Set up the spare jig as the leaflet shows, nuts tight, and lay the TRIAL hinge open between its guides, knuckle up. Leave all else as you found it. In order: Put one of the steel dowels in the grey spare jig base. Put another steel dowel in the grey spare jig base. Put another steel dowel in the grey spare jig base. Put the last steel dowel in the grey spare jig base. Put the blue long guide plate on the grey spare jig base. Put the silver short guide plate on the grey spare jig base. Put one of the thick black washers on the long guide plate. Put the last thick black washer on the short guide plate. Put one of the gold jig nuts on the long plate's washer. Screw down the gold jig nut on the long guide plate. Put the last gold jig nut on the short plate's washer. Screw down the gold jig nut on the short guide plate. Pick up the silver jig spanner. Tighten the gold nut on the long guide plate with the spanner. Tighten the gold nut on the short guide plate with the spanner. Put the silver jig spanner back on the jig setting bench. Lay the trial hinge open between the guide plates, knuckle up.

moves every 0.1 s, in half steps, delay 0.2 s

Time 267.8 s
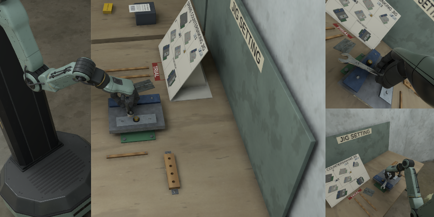C544 R461779549507600502597492522011t518544647i532573651m509575652r486552568e367769579

R498518504500516503500
R498516504501512502500
R500512503t506526489
R500510500
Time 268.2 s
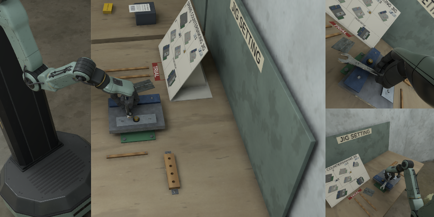C544 R460782550506600501599494515011t518544647i532573651m509575652r486552568e365769581

R500510500
hold
hold
Rt504519492i498490496m499490496
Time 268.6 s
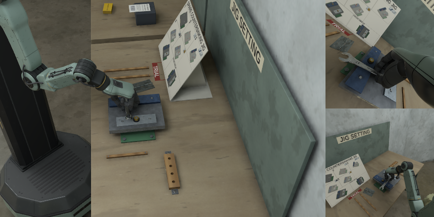C544 R460784550506600501599494515011t519544647i532573651m509575652r486552568e364769581

Rt501507498i499496499m499496499
Rt500499500i500501500m500501500
hold
Ri500501500m500501500
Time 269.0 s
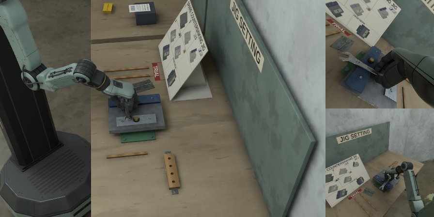C544 R460784550506600501599494515012t519543647i532574651m508575652r486552568e364769581

Rt500500499i500501500m500501500
Rt500498500i500503500m500503500
R500500500t500493500i499506499m500506498r500499503
Rt501492501i499504499m500503498r500499506
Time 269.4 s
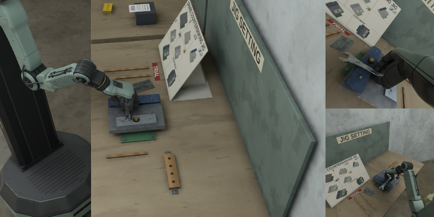C544 R460784550506600501599494515015t519541647i532575651m509577652r486552568e364769581

Rt501494501i499501499m500500498r500499506
R500500500499498498500t500499501r500499507
R500502497499490498500i500498500m500498500r500499506
R500502497500484500500r500498505
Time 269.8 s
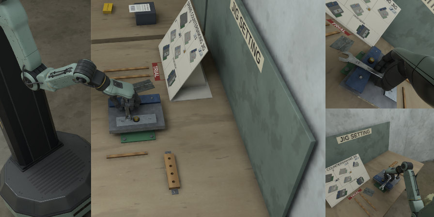C544 R460784550506600501599493515027t519534648i531579650m509580650r486550573e364769581

R500500497501488502500i500499500
hold
R500500500
Ri500497499m499497499
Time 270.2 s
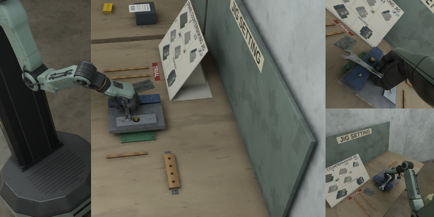C544 R460784550506600502597493523024t519535648i531578650m509579650r486548579e366769580

Rt500504500i500494499m499494499
Ri500494500m500494500
Rm500496500
Rt500501500m500496500
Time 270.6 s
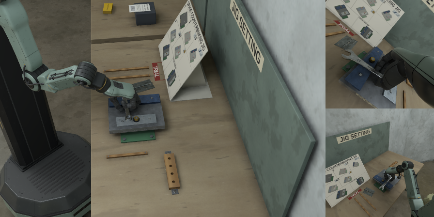C544 R460784550506600502597494523019t519537648i531574650m508575649r486548579e366769580

Rt500499500i500501500m500495500
Rm500495500
Rt501503499i499497499m500500499
Rt501508499i499495499m500500499r500500498
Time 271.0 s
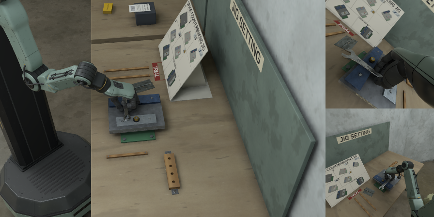C544 R460784550506600502597494523016t519537649i531573650m508570650r486548579e366769580

Rt501511497i499493498m500499498r500500496
Ri499495499m500497499
Ri499494499m500496499r500500496
Rt500508498r500500497
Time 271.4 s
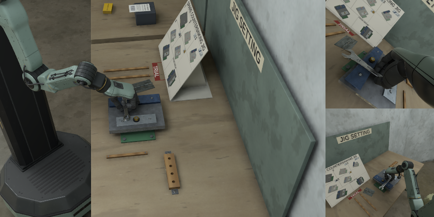C544 R460784550506600502597494523013t520539649i531572650m508571650r486548577e366769580

Ri499494498m499496498r500501497
Rr500501497
Rt501511497i499493497m499495497r500501497
Rt502520494i499490496m500492496r500501497
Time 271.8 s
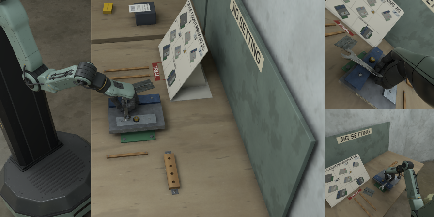C544 R460784550506600502597494523013t519539648i530571650m508570650r486549573e366769580

Rt503526491i498487495m500489495
Rt503526491r500501498
Rr500501498
Rr500501498
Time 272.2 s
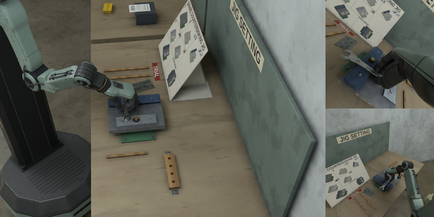C544 R460785550506600502597494523011t519539648i531570650m509570649r486550569e366769580

Rr500501499
R500496500
R500482500
R500468500
R500462500
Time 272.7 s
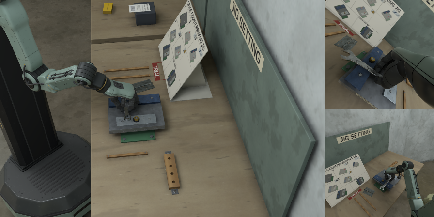C544 R460784550506600502597494523011t519540648i531570650m509570649r486552567e366769579

R504462499500498500500
R521470490499486498500
R539480481497474497500
R554490471499466496500
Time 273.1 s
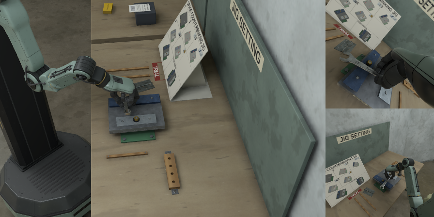C544 R461776549507600501597493525011t519540648i531570650m509570649r486552567e372767576

R565496466499458496500
R571498464499456496500
R571498464499458493500
R567496465499460493500
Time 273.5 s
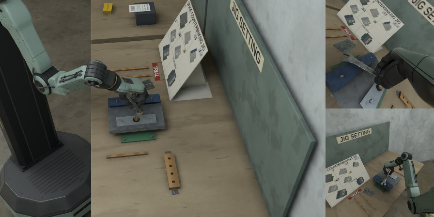C544 R474774543509600502585491552011t519540648i531570650m509570649r486552567e387760564

R563496466498460494500
R558498470498462494500
R553498473498464494500
R548498476498466494500
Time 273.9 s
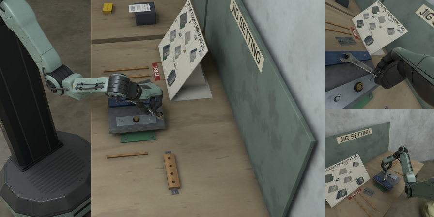C544 R489774535512599504564489576011t519540648i531570650m509570649r486552567e403748552

R542498478499470496500
R540498479497474497500
R537496482497476497500
R531496484497480497500
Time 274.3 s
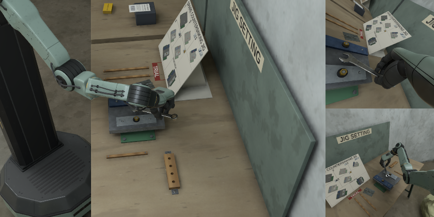C544 R500774530514599507542487590011t519540648i531570650m509570649r486552567e416733544

R528498484497482497500t504526490
R521498488499486496500
hold
hold
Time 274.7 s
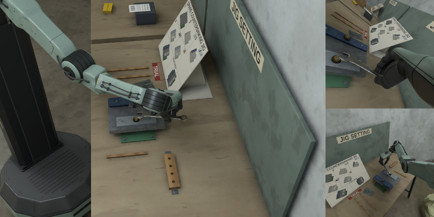C544 R506774527515599508528488595011t519540648i531570650m509570649r486552567e423722540

hold
hold
R498504504501496504500
R498508507502492506500
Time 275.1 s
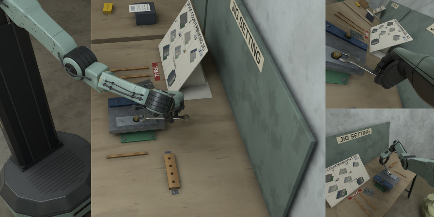C544 R508774526516598508526488596011t519540648i531570650m509570649r486552567e425719539

R500508506
R497510503
R496506501500498500500
Rt505525491m498488495
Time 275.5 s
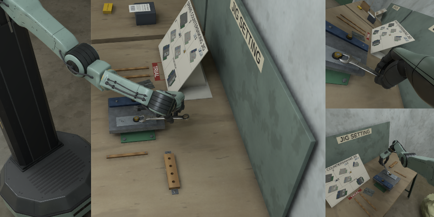C544 R508775527514599510523487597011t519540648i531571650m509570649r486552567e427715539

hold
hold
R494494500498498501500
R494488500498496501500
